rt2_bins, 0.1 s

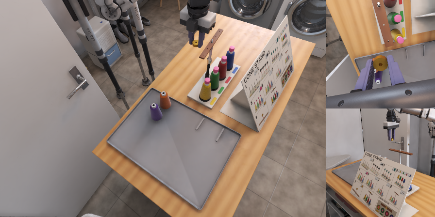R 734 159 316, 0 0 -100, 92 40 0, 27. Base. Camera 1192 -191 820, -48 17 -86, 50 86 -11

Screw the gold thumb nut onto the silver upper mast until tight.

0 125 144 131 129 128 129 254 128 128 128
